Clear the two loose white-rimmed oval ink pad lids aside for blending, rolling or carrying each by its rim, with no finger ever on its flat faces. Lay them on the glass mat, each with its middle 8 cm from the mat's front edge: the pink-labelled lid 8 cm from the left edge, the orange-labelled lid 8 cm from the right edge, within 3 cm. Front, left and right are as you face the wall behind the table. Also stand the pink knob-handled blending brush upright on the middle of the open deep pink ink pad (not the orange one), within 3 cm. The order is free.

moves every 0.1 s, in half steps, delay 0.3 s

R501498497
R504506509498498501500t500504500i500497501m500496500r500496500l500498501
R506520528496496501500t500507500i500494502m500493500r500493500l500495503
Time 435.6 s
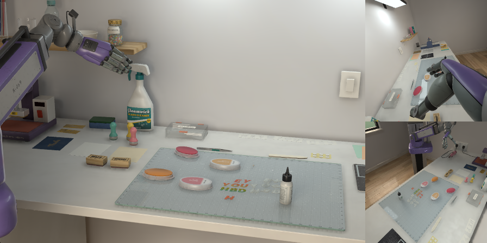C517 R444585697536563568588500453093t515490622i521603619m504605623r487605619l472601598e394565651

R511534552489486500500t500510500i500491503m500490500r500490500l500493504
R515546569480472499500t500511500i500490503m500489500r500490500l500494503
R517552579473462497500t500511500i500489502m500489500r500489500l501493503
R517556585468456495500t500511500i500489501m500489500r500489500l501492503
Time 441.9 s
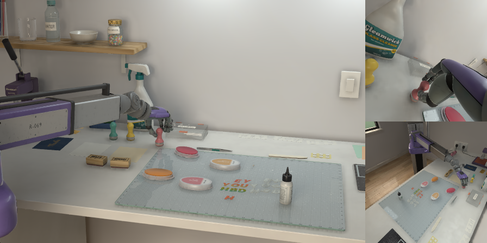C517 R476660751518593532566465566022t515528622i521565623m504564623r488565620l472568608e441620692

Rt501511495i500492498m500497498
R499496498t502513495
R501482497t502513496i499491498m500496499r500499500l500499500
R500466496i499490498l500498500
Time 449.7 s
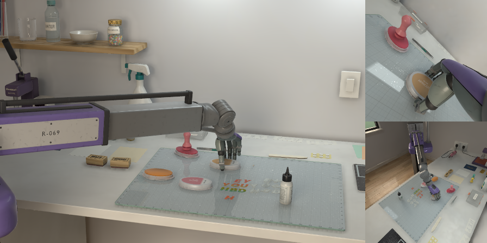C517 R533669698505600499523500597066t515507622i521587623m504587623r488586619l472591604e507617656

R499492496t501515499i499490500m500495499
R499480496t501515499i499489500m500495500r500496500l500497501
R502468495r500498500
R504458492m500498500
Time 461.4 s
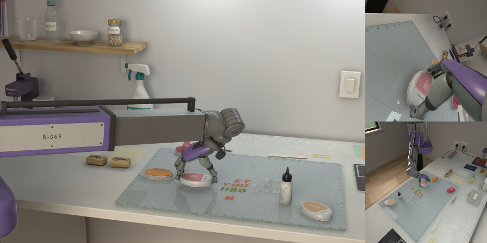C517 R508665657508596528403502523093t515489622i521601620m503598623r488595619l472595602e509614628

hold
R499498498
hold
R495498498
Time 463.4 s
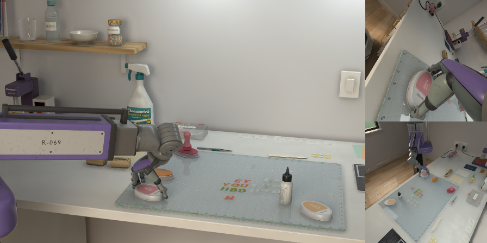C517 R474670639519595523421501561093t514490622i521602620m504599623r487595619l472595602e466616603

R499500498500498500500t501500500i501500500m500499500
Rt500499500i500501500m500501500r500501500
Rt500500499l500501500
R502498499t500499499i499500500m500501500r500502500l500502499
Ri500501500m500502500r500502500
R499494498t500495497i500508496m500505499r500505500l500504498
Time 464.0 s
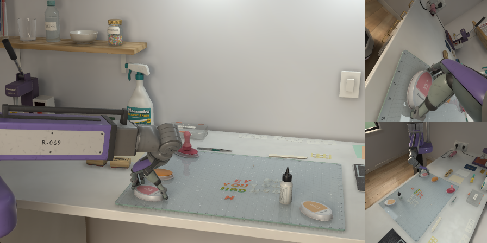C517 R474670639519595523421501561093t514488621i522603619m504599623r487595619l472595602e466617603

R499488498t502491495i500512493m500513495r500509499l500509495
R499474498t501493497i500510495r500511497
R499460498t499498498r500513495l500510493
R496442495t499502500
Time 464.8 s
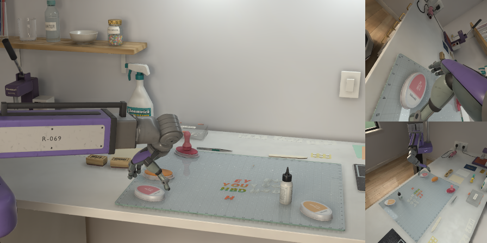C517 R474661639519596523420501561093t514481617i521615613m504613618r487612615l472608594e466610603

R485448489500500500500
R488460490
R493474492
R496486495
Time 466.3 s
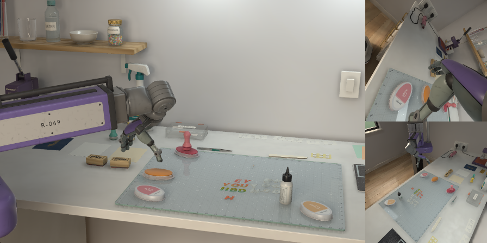C517 R469640635519595523420501561093t515481618i521612614m504613618r487614614l472609593e461593599

hold
hold
hold
hold
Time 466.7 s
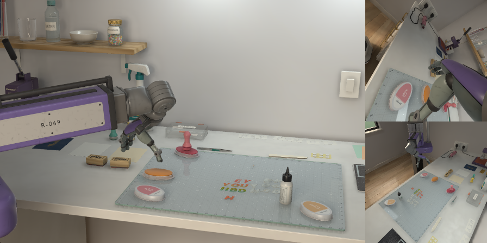C517 R469640635519595523420501561093t515481618i521612614m504613618r487614614l472609593e461593599

hold
hold
hold
hold
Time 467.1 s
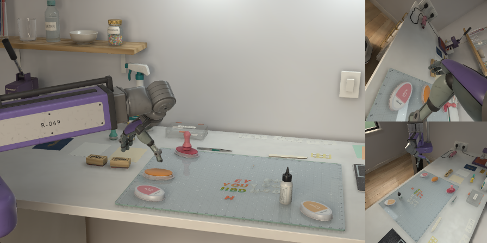C517 R469640635519595523420501561093t515481618i521612614m504613618r487614614l472609593e461593599

done
